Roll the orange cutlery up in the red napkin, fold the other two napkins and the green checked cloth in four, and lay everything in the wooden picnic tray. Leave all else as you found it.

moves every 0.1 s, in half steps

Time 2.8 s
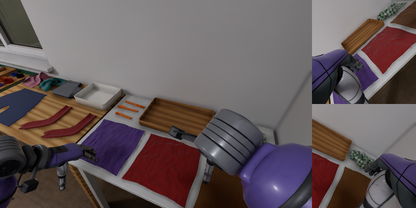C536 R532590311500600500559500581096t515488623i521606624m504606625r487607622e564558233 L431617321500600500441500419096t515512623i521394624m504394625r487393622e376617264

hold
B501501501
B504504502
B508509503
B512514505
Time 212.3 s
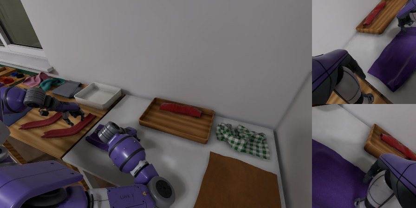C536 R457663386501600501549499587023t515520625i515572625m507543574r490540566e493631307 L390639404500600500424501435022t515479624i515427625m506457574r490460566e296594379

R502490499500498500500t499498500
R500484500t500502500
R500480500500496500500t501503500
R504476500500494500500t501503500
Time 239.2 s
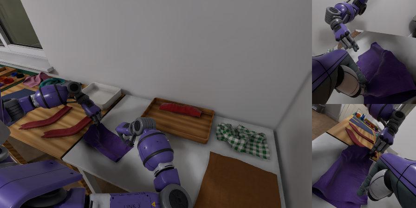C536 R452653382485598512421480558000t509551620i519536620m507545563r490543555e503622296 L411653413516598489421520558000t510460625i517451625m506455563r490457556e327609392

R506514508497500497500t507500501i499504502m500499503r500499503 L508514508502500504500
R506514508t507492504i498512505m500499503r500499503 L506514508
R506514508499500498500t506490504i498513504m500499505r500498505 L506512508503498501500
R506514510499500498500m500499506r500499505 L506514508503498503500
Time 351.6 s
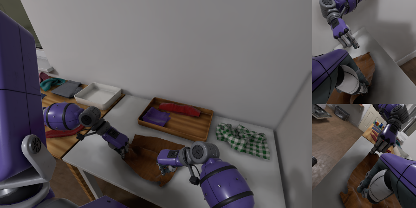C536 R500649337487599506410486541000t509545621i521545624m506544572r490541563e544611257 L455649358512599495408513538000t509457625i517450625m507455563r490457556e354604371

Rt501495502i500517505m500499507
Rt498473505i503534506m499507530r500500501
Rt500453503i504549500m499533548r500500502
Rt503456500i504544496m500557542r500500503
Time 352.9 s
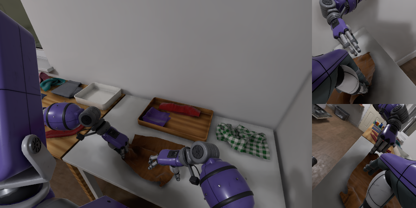C536 R500649337487599506410486541096t514487623i524606624m506606626r490541566e544611257 L455649358512599495408513538000t509457625i517450625m507455563r490457556e354604371

hold
hold
Rt500504501i500494501m500497500
R498502501499500498500t500509502i500489501m500492500
Rt500513502i500487501m500489500
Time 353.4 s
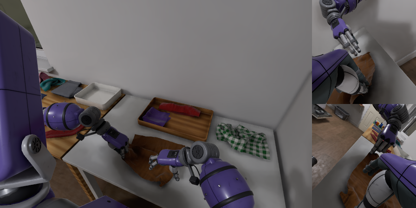C536 R500649338487599505410486541095t515491624i524599626m506602626r490541566e544611257 L455649358512599495408513538000t509457625i517450625m507455563r490457556e354604371

R498504501t500512501i500488500m500489500
R498506501499500498500t500508500i500489500m500489500
R497508499498500496500i500490500m500488500
R496506500t500503498i500489500m500488500
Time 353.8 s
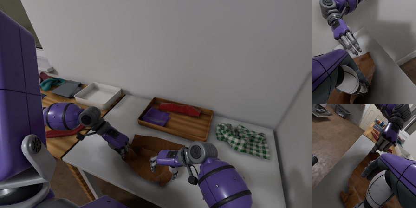C536 R499650338489599505410488541067t515504625i523584626m506587626r490541566e544612257 L455649358512599495408513538000t509457625i517450625m507455563r490457556e354604371

R496508500499500498500t500508499i500489500m500488500
R496508502498500496500t500510500i500495500m500489500
R498508501t500512500i500496500m500494500
R498506501499500498500t500502500m500499500
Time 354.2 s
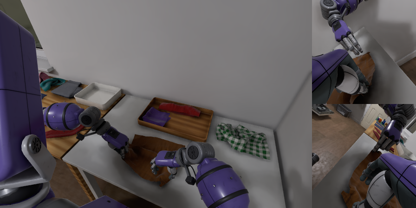C536 R499652338491600504409490541045t515514625i523574626m506574626r490541566e544613258 L455649358512599495408513538000t509457625i517450625m507455563r490457556e354604371

R496508500498500496500t500503499i500495499m500497499
R496508500t500501500i500499500m500499500
R496508500499500498500t500505500m500499500
R496508500499500498500t500505500
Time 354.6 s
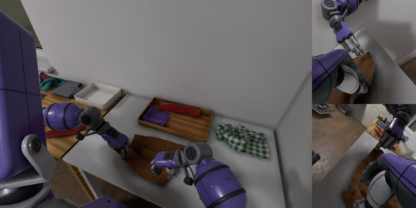C536 R498654338493600503409492541040t515517624i523572626m506572625r490541566e544613259 L455649358512599495408513538000t509457625i517450625m507455563r490457556e354604371

R496508502498500496500i500499500m500498500
R496506502498500496500t500508499i500496499m500496499r500500498
R498506501498500496500t500501500i500501500m500501500r500499500
R497508499i500502500m500502500
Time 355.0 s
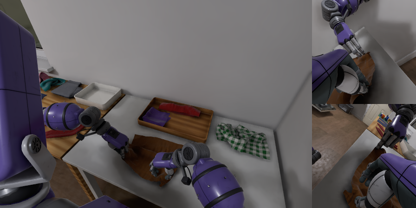C536 R497655338495600502409495542031t515524624i523570625m506570625r490541565e544614260 L455649358512599495408513538000t509457625i517450625m507455563r490457556e354604371

R496508500499500498500
R496508500498500496500r500500501
R496508500
R496508500499500498500
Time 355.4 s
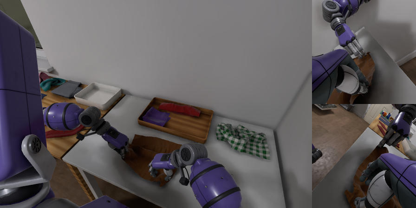C536 R496657338497600501409497542036t515522624i524573625m506572625r490540566e543615260 L455649358512599495408513538000t509457625i517450625m507455563r490457556e354604371

R498506501499500498500
R498506501499500498500
R498506501499500498500
R497504499499500498500
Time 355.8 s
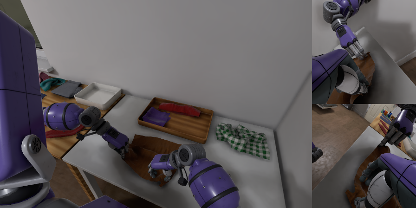C536 R496658338499600501409499542036t515522624i524573625m506572625r490540566e543615261 L455649358512599495408513538000t509457625i517450625m507455563r490457556e354604371

hold
hold
hold
R501502502
hold
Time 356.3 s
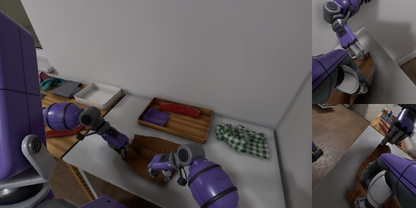C536 R496659338499600500409499542036t515522624i524573625m506572625r490540566e543616261 L455649358512599495408513538000t509457625i517450625m507455563r490457556e354604371

R498504501
R498508501
R497510503
R498512505
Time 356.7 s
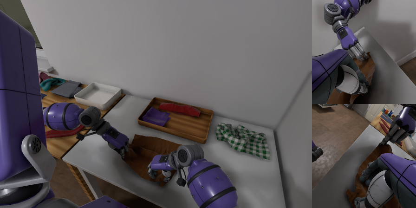C536 R495660338499600500409499542036t515522624i524573625m506572625r490540566e543616262 L455649358512599495408513538000t509457625i517450625m507455563r490457556e354604371

R497510503
R497508503
R499506503
hold
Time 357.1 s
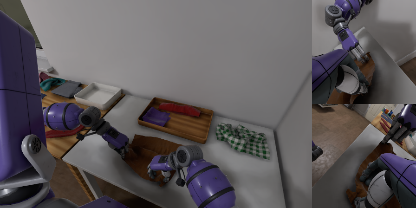C536 R495662339499600500409499542036t515522624i524573625m506572625r490540566e542617262 L455649358512599495408513538000t509457625i517450625m507455563r490457556e354604371

R500502500
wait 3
R500502500
R500504500
R500506500
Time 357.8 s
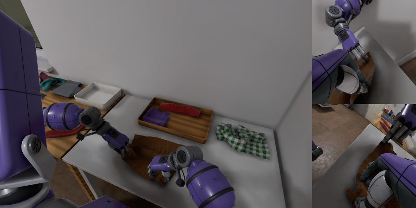C536 R495663339499600500409499542036t515522624i524573625m506572625r490540566e542618262 L455649358512599495408513538000t509457625i517450625m507455563r490457556e354604371

R500508500
R500506500
R500504500
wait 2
Rt500504500i500495500m500495500
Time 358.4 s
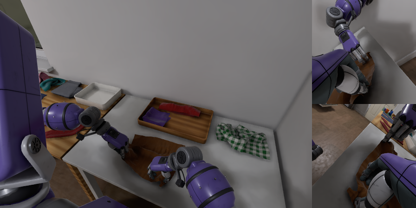C536 R495664339499600500409499542036t515522624i524573625m506572625r490540566e542618262 L455649358512599495408513538000t509457625i517450625m507455563r490457556e354604371

R498504501
R496504502i500495500m500495500
Rt500504500i500495500m500495500
R497504499i500495500m500495500
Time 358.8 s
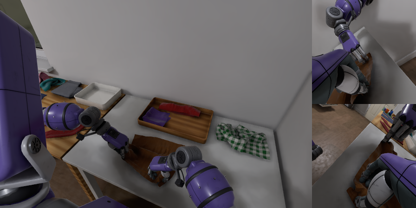C536 R495664339499600500409499542027t515525624i524567625m506566625r490540566e542618263 L455649358512599495408513538000t509457625i517450625m507455563r490457556e354604371

R497504499t500504500i500495500m500495500
R496504502t500504500i500494500m500495500
R496504502t500504500i500494500m500495500
Rt500504500i500494500m500495500
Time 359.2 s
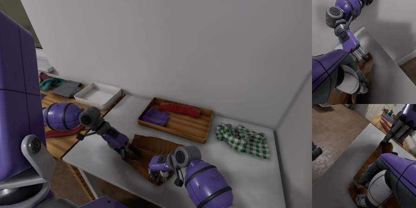C536 R494663340499600501409499542017t515528624i524561626m506560625r490540566e542619263 L455649358512599495408513538000t509457625i517450625m507455563r490457556e354604371

R498504501t500504500i500494500m500495500
Rt500504500i500493499m500495500
Rt500504500i500493499m500495500
R499504498t500505500i500493499m500495500
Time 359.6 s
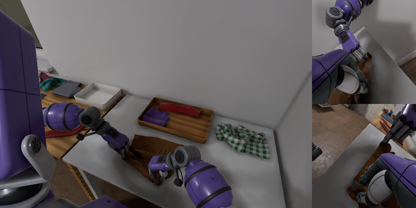C536 R493663340499600501409499542006t515533624i524555626m506553625r490540566e541619263 L455649358512599495408513538000t509457625i517450625m507455563r490457556e354604371

R497504499t500505500i499494499m500495500
Rt500505500i499494499m500494500
Rt500507500i499495499
hold
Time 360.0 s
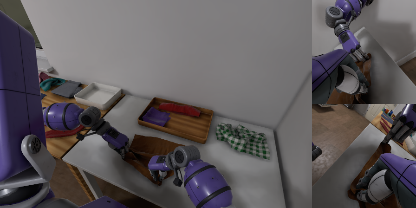C536 R493663340499600501409499542000t515535625i524549625m506549626r490540566e541619263 L455649358512599495408513538000t509457625i517450625m507455563r490457556e354604371

Rt501510497i499496498m499495497r500500499
Rt502518494i498493497m499492495r500500497
Rt502523491i497491496m499490494
Rt502523492r500500497
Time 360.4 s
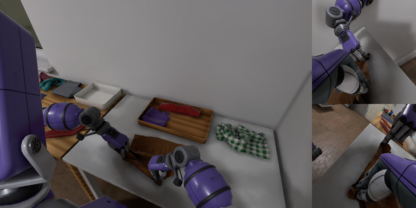C536 R493663340499600501409499542000t515535625i524547624m507548626r490540564e541619263 L455649358512599495408513538000t509457625i517450625m507455563r490457556e354604371

Rr500500497
Rr500500497
Rr500500497
R502504499r500501497
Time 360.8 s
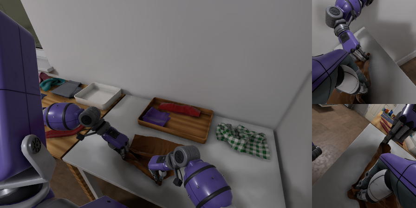C536 R493663340499600501409499542000t515535625i524546624m508548626r490540560e541619263 L455649358512599495408513538000t509457625i517450625m507455563r490457556e354604371

R502502499r500501497
R502496499
R502490499501500502500r500501498
R504484498502500504500
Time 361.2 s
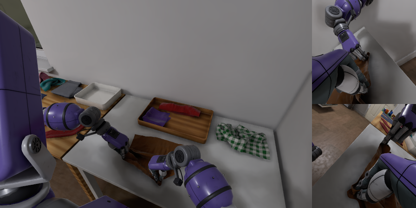C536 R493662340499600501409499542000t515535625i524546624m508548626r490541557e542618263 L455649358512599495408513538000t509457625i517450625m507455563r490457556e354604371

R506480498502500504500r500501499
R507474497502500506500r500502499
R510470498503500507500
R512468497504500509500
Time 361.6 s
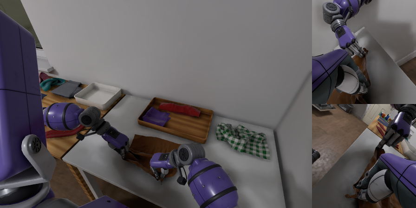C536 R495657339495600503409494542000t515535625i524546624m508548626r490543555e543616261 L455649358512599495408513538000t509457625i517450625m507455563r490457556e354604371

R514466496504500509500e509480485
R512470497503500507500e509480490
R512474497502500506500
R508484499502500506500
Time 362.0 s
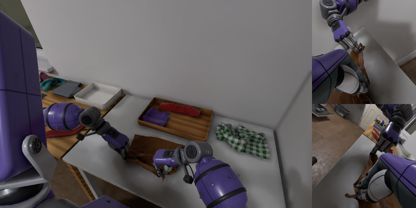C536 R497650339489599505410488542000t515535625i524546624m508548626r490544555e544613259 L455649358512599495408514538000t509457624i517450625m507455563r490457556e354604371

R506492498
R504496498 L500500500
hold
hold
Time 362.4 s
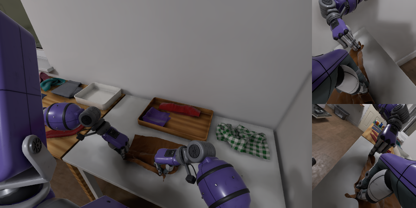C536 R497649339487599506410486542000t515535625i524546624m508548626r490544555e544612258 L455649358512599495408513538000t509457624i517450625m507455563r490457556e354604371

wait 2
R503498501500498500500 L500496500
R503492501 L500492500499500498500
R505486502501496502500 L501486497499498498500
R509480505501494502500 L502480495499496498500
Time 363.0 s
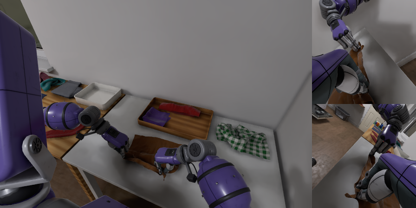C536 R498648339487599506410486541000t515535625i524546624m508548626r490544555e544612259 L455648358513599494408514538000t509457624i517450625m507455563r490457556e354604371

R511474506501492502500 L504474494499494498500
R513468505502490504500 L505470496498494496500e499482503
R512466508502490504500 L505468496498494496500
R512466508501492502500 L505466496
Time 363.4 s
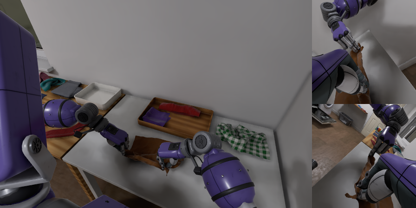C536 R500641340484599506407483534000t515535625i524546624m508548626r490544555e545611262 L457641356516599494407517533000t509457624i517450625m507455563r490457556e354600371

R509468507501496502500 L503468501499496498500
R507468506500498504500 L503466503498498496500
R502468506 L502468504498498496500
R502472506501498502500 L500472504
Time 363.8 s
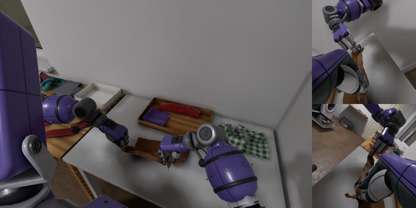C536 R502634342482598506407481532000t515535625i524546624m508548626r490544555e545610265 L458634357518598494407519531000t509457624i517450625m507455563r490457556e354598372

R502476506 L500476504499500498500
R503480503501500502500 L502480504
R503486501 L502486504499500498500
R501492502 L501492502
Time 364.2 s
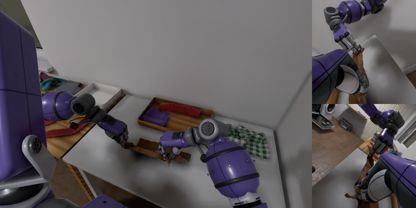C536 R502629343480598506407479531000t515535625i524546624m508548626r490544555e545609266 L458630357519598493407520531000t509457624i517450625m507455563r490457556e354597372

hold
hold
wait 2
R503500501498500501500 L502500504500502500500
R504502505 L504502509498502501500
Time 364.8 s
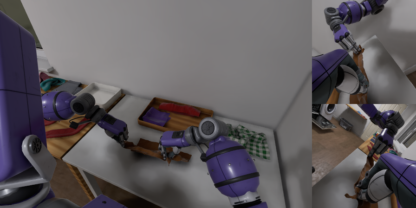C536 R502629343480598506407479531000t515535625i524546624m508548626r490544555e545609267 L458629358520598493407521531000t509457624i517450625m507455563r490457556e354597372

R506506508496502502500 L506506515496504502500
R507508512494504502500 L509508520494506502500
R511510517491504504500 L514510529493508503500
R515512520490506502500 L518512533489510505500
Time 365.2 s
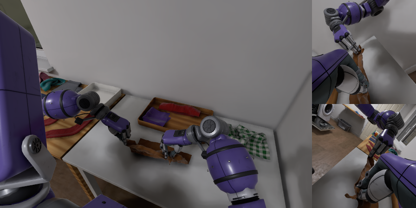C536 R504631345478598502409479534000t515535625i524546624m508548626r490544555e544610270 L460631362518598488408521534000t509457624i517450625m507455563r490457556e358599373

R515514524490506502500 L519514535489510505500e537508511
R515516524489504505500 L517516536491508504500e536508509
R513520525489502505500 L517520534489508505500e538510508
R513522525489500505500 L516524532489506505500
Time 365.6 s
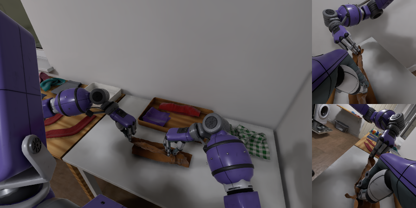C536 R507634350475597495410479539000t515535625i524546624m508548626r490544555e543612276 L464634369513597479410521539000t509457624i517450625m507455563r490457556e366601375

R513526527489500505500 L516526532489504505500
R513528527489500505500 L514526533489504505500
R513526527491498504500 L514526533491504504500
R513526527491498504500 L515528531492504506500
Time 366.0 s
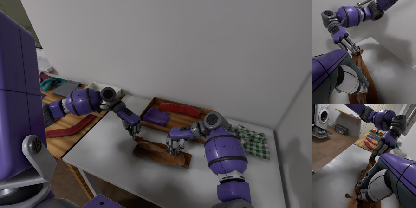C536 R509640356471595487411479540000t515535625i524546624m508548626r490544555e540614285 L467640376509595470411521540000t509457624i517450625m507455563r490457556e375604376

R512528523490498502500 L513528527492502506500
R511528521492498501500 L511528526492502506500
R510526520493498503500 L510526524493502503500
R510526520493500503500 L509526522493502503500
